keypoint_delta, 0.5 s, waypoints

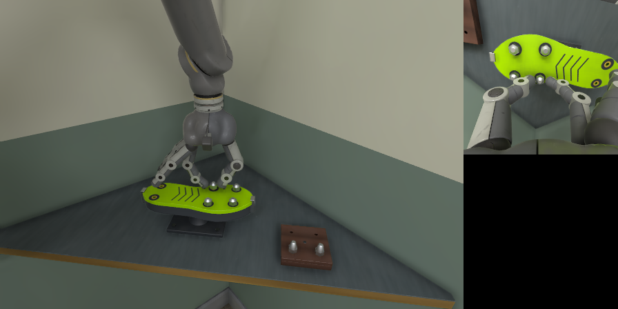R -49 356 550, 0 100 0, -100 0 3, 19, tips 0 -23 176, 30 124 157, 0 20 179, -30 124 157. Base. Camera 461, -1 47 88, 100 1 0

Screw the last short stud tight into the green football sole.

R500500500478500490522500508t500506499i500499501m500491498r500499502 B500500500
